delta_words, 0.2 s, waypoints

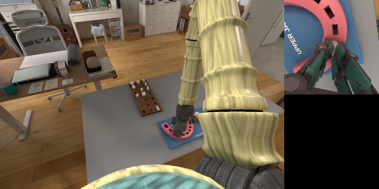R 217 749 419, 2 100 1, -26 2 -96, 12. Base. Head -30 45. Camera 810, 0 71 71, 100 0 0

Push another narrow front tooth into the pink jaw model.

R down 2 tipaway 0 open 8 E499500
